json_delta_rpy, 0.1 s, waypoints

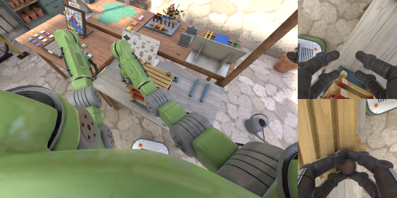R 496 232 305, 0 0 -100, -94 33 0, 0, tips 19 -7 146, 18 6 146, -18 7 145, -18 -6 145. L 471 472 339, 0 0 -100, 98 22 0, 24, tips 19 20 147, 18 -20 147, -18 -20 146, -18 21 147. Base. Camera 95 16 914, 43 9 -90, 20 -98 0

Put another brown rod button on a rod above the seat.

{"right": {"position": {"x": -0.3, "y": 0.5, "z": -0.6}, "rotation": {"roll": 0.1, "pitch": 0.2, "yaw": -0.1}, "thumb": {"thumb_x": 0.0, "thumb_y": -0.5, "thumb_z": -0.5}, "index": {"index_x": 0.0, "index_y": -1.1, "index_z": -1.6}, "middle": {"middle_x": 0.0, "middle_y": -1.0, "middle_z": -1.0}, "ring": {"ring_x": 0.0, "ring_y": 0.5, "ring_z": -1.0}}, "left": {"position": {"x": 0.1, "y": 0.2, "z": -0.1}, "rotation": {"roll": 0.0, "pitch": -0.2, "yaw": -0.5}, "grip": 0.20, "thumb": {"thumb_x": 0.0, "thumb_y": 0.1, "thumb_z": 0.0}, "index": {"index_x": 0.0, "index_y": -0.4, "index_z": 0.2}, "middle": {"middle_x": 0.0, "middle_y": -0.4, "middle_z": 0.2}, "ring": {"ring_x": 0.0, "ring_y": 0.3, "ring_z": 0.3}}, "base": {"forward": 0.2, "left": 0.1, "turn_left": 0.0}}
